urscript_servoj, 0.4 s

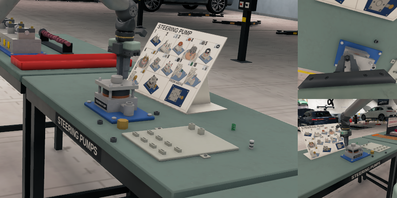R joints -4 34 6 88 -4 58 -10, 602 81 109, 0 0 -100, 36 -93 0, 16. Torso joints 516. Base. Camera -182 -1392 460, 50 83 -25, 86 -50 7
servoj([-0.0711, 0.5956, 0.1047, 1.5401, -0.0724, 1.0108, -0.1684])
rq_move(219)
set_torso([0.516])
set_base([0.000, 0.000, 0.0000])

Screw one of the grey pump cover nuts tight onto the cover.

servoj([-0.2133, 0.5940, -0.1045, 1.5461, 0.0729, 0.9987, 0.6467])
rq_move(255)
set_base([0.000, 0.000, -0.0001])
